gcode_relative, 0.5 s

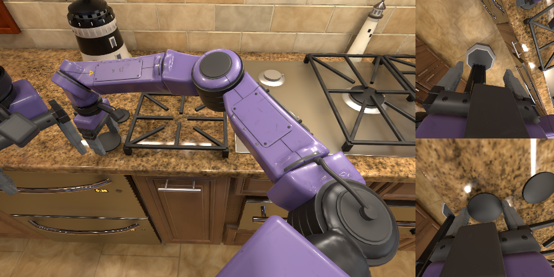R 630 -135 23, 0 0 -100, 58 -82 0, 76. L 425 -7 248, 0 0 -100, 0 -100 0, 94. Camera 108 -53 542, 47 -44 -76, -69 -73 0

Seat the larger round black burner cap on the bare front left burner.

T1 G91 G1 X-40.9 Y-61.9 Z58.8 A0.1 B-0.2 C-5.3 S66.4
